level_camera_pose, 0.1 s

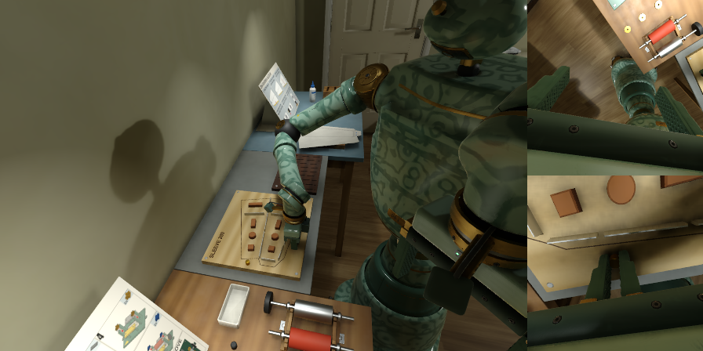R 43 735 592, 0 100 0, 25 0 97, 12. L 176 320 156, 0 100 0, -43 0 90, 110. Base. Camera 762, -5 60 80, 100 8 0
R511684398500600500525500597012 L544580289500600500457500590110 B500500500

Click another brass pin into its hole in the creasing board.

R511683398500600500525500597027
